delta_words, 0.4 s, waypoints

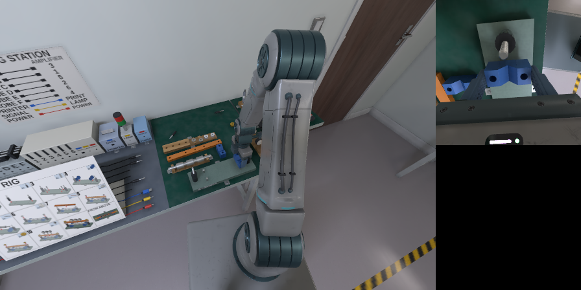R 104 694 466, 0 100 0, 37 0 -93, 70. Base. Head -9 52. Camera 771, 0 78 62, 100 0 0

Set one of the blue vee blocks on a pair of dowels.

R down 9 close 10 B500500500 E501500
